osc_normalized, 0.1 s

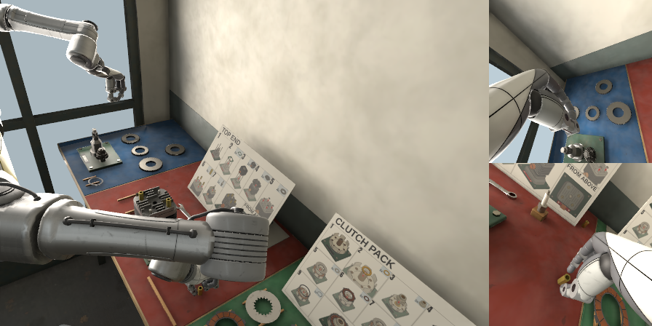R 478 -254 882, -1 0 -100, 100 0 -1, 12, tips 15 30 134, 16 71 135, 7 47 80, -11 44 72. L 504 438 1169, 0 0 -100, -87 -50 0, 0, tips 19 -44 122, 19 -58 123, 7 -47 74, -11 -45 65. Base. Camera 155 -748 1757, 53 62 -58, 80 -59 11

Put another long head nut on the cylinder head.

[0.000, 0.000, 0.000, 0.000, 0.000, 0.000, 0.90, 0.000, 0.000, 0.000, 0.000, 0.000, 0.000, 0.000, 0.000, 0.000, 0.000, 0.000, 0.000, 0.000, 0.000, 0.000, 0.000, 0.000, 0.000, 1.00, 0.000, 0.000, 0.000, 0.000, 0.000, 0.000, 0.000, 0.000, 0.000, 0.000, 0.000, 0.000, 0.000, 0.000, 0.000]
